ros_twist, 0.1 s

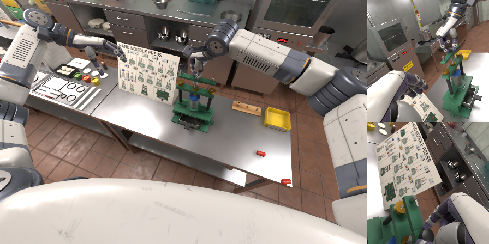R 620 36 1099, -2 0 -100, 83 55 -1, 7, tips 16 30 124, 16 58 125, 7 45 62, -10 43 56, -22 41 51. L 565 376 1144, -14 -42 -90, -59 76 -26, 90, tips 15 6 124, 20 -99 125, 4 -99 125, -12 -99 121, -28 -99 105. Base. Head 9 58. Camera 116 11 1506, 53 8 -85, 16 -99 0

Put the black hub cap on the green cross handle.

right_twist: {linear: {x: 0.000, y: 0.000, z: 0.000}, angular: {x: 0.00, y: 0.00, z: 0.00}}
right_gripper: {position: 0.000}
right_thumb: {thumb_x: 0.000, thumb_y: 0.000, thumb_z: 0.000}
right_index: {index_x: 0.000, index_y: 0.000, index_z: 0.000}
right_middle: {middle_x: 0.000, middle_y: 0.000, middle_z: 0.000}
right_ring: {ring_x: 0.000, ring_y: 0.000, ring_z: 0.000}
right_little: {little_x: 0.000, little_y: 0.000, little_z: 0.000}
left_twist: {linear: {x: 0.000, y: 0.000, z: 0.000}, angular: {x: 0.00, y: 0.00, z: 0.00}}
left_gripper: {position: 0.090}
left_thumb: {thumb_x: 0.000, thumb_y: 0.000, thumb_z: 0.000}
left_index: {index_x: 0.000, index_y: 0.000, index_z: 0.000}
left_middle: {middle_x: 0.000, middle_y: 0.000, middle_z: 0.000}
left_ring: {ring_x: 0.000, ring_y: 0.000, ring_z: 0.000}
left_little: {little_x: 0.000, little_y: 0.000, little_z: 0.000}
cmd_vel: {linear: {x: 0.000, y: 0.000}, angular: {z: 0.00}}
head: {pan: 0.00, tilt: 0.00}
